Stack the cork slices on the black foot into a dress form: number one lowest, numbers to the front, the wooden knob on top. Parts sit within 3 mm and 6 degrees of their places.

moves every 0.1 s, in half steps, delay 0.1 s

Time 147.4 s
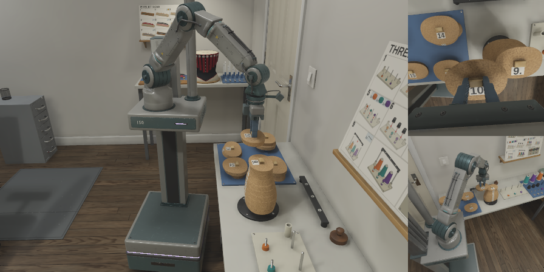C525 R546626508500600500501500400027e488525556

R513508399e518562448
R512514406
R508518428
R504520456
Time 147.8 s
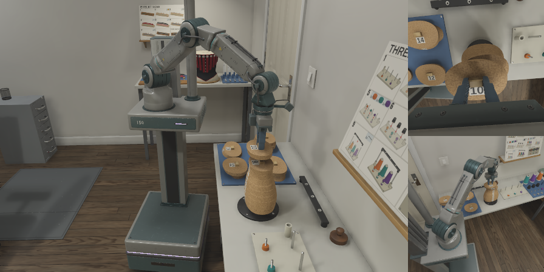C525 R549629488500600500501500400027e491538546

R502514479
hold
hold
hold
hold
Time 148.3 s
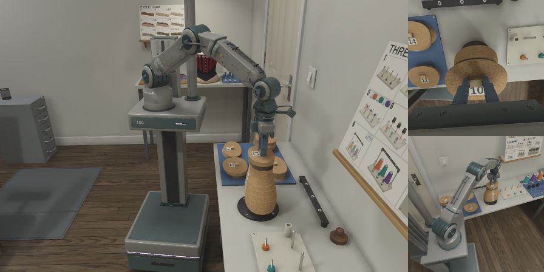C525 R549631486500600500501500400027e492541544

R500500500
R500504500
R500510500
R500512500
R500512500
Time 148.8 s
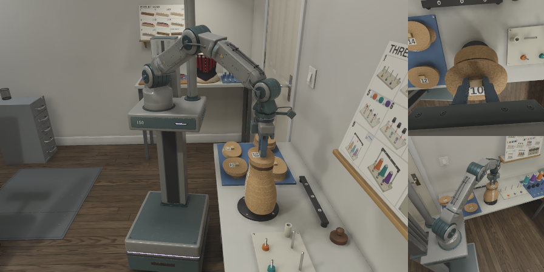C525 R549633485500600500501500400027e492542544

R501510502
R500510500
R500508500
R498508501
